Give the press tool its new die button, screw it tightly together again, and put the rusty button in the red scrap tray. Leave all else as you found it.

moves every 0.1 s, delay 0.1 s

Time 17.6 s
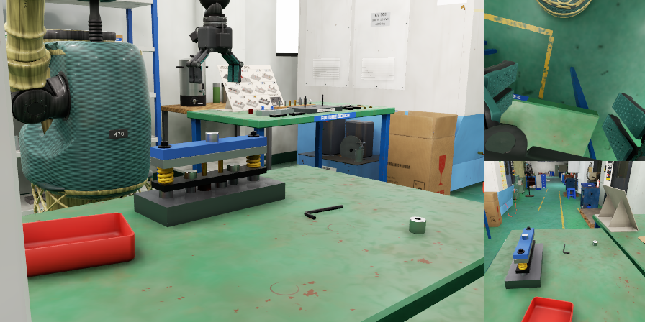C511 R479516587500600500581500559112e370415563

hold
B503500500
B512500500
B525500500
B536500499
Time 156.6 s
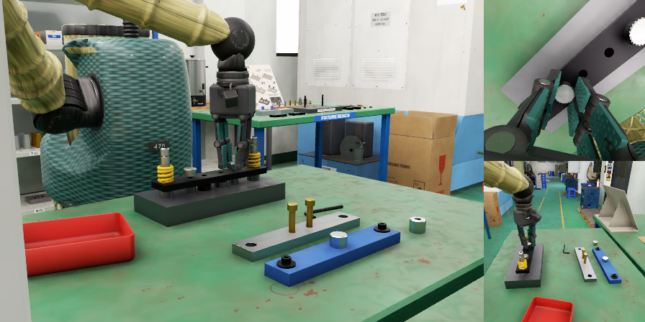C511 R493550490500600500403500523021e384458454

R500500500500446501500
R500500500500446501500e500522488
R500500500500449500500
R500500500500467500500
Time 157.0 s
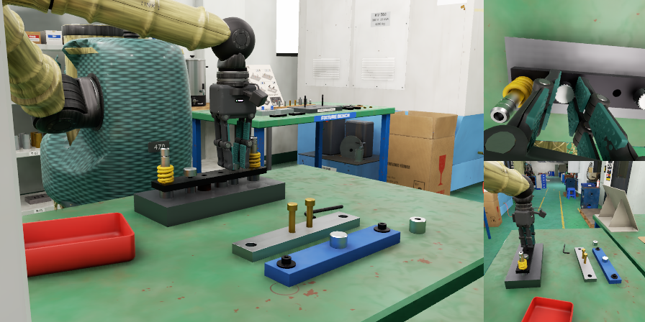C511 R493549490500600500417500445021e383467448

hold
hold
R500500500500500500500
hold
R500500500500500500510
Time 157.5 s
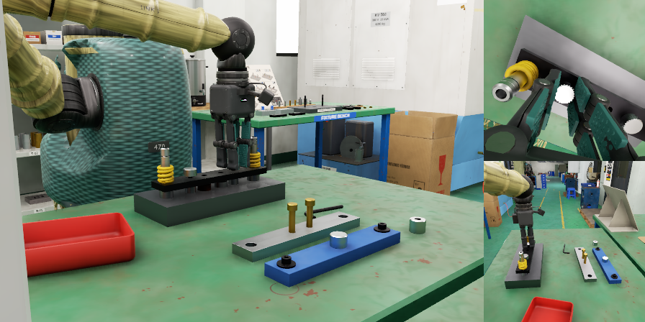C511 R493549490500600500436500423021e383470447

R500500500500501500507
R500500500500505500500
R500499501500523500500e501494503
R500499501500543500500
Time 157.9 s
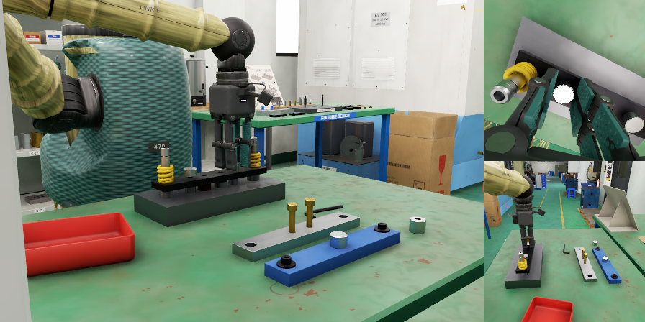C511 R493550490500600500431500428029e383470447

R500499501500552500500e502480511
R501499501500554500500
R500500500500555500500e502478513
R500500500500555500500
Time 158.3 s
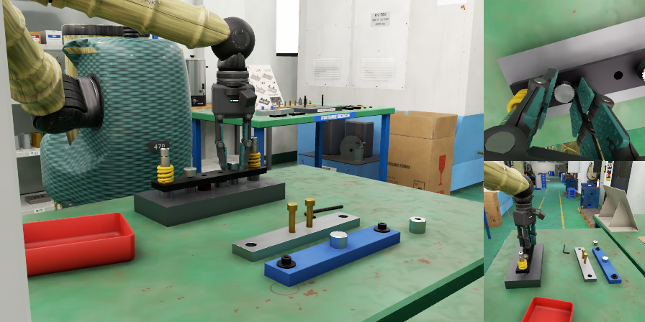C511 R493550490500600500400500497029e383462451

R500499500500554500500e502478515
R501499500500554500500
R500499501500555500500e504475519
R500499501500555500500
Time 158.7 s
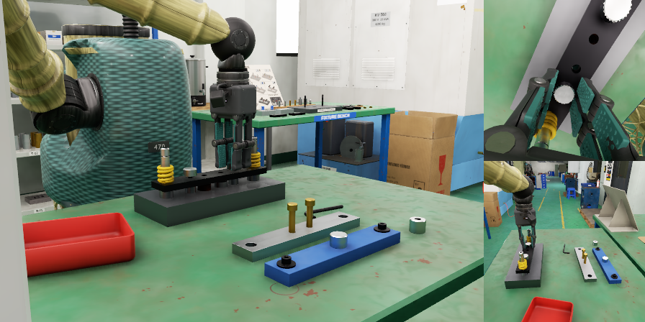C511 R493550490500600500429500571029e384452458

R500499501500554500500e506474522
R500500500500554500500
R500500500500555500500e508473526
R500499500499555500500
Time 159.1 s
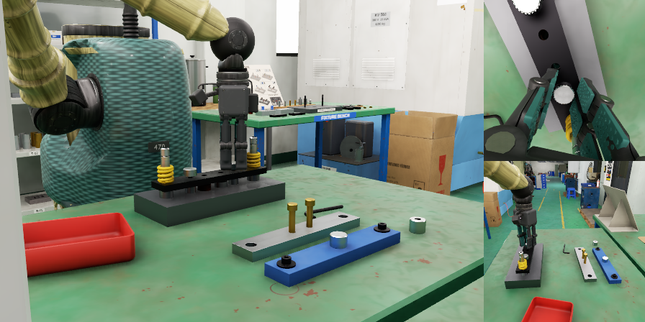C511 R493550490500600501503499600029e387440467

R500499500500554500500e511472531
R500499501500554500500e512473532
R500500500500554500500
R500499500500554500500e516473539
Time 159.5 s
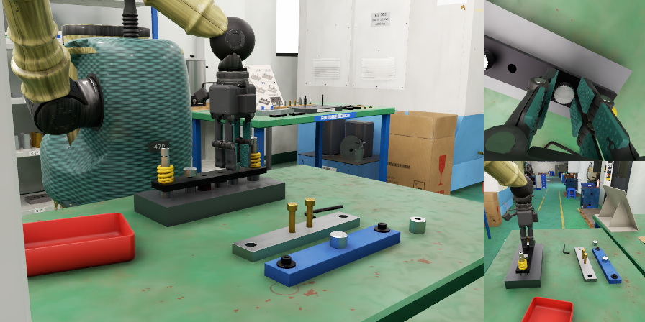C511 R493550490500600500575500566029e391428481

R501499501500555500500e517475541
R500499500500555500500
R500500500499554500500e521478544
R500499501499554500500
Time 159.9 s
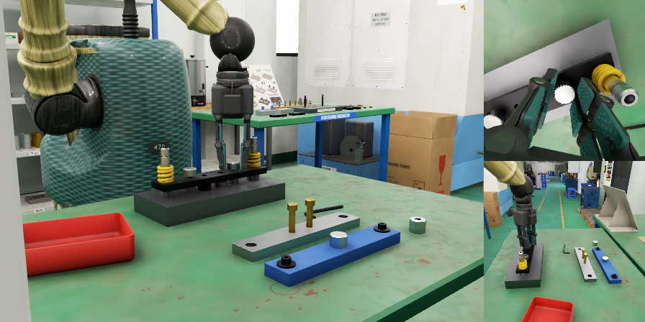C511 R493550490500600501599500490029e399417499

R500500501500554500500
R500500500500554499500e525487545
R500500500500554499500
R500500500500552500500e525493543
